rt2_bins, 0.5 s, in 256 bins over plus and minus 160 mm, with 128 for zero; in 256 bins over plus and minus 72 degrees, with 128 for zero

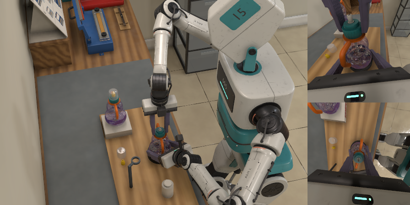R 393 -18 167, 0 0 -100, -100 -3 0, 42. L 394 -19 53, 32 -78 -53, -92 -38 1, 92. Camera 621 1199 1533, -12 -71 -70, -98 18 -1

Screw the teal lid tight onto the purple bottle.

0 128 128 131 128 128 127 144 128 128 128 128 128 128 96
